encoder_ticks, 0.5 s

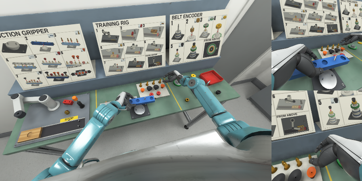R joints 9 30 -1 81 57 -34 29, 541 -344 58, 38 64 -67, 86 -51 0, 14, tips 15 27 124, 15 67 126, 6 44 74. L joints 13 9 -47 106 5 -53 67, 397 -79 87, 0 -66 -75, -100 -1 0, 17, tips 14 -26 124, 16 -70 125, 6 -45 62. Torso joints 419. Base. Head -14 54. Camera 106 -18 615, 56 -14 -81, -25 -97 0
2153,2395,2032,2969,2702,1663,2381,14,15,27,124,15,67,126,6,44,74,2198,2154,1510,3255,2103,1441,2811,17,14,-26,124,16,-70,125,6,-45,62,419,0,0,2048,1885,2667

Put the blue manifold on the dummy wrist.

2152,2395,2032,2968,2702,1663,2380,14,15,26,125,15,67,126,6,44,74,2157,2121,1477,3233,2040,1462,2824,2,20,-62,109,22,-33,109,6,-45,63,419,0,0,2048,1885,2667
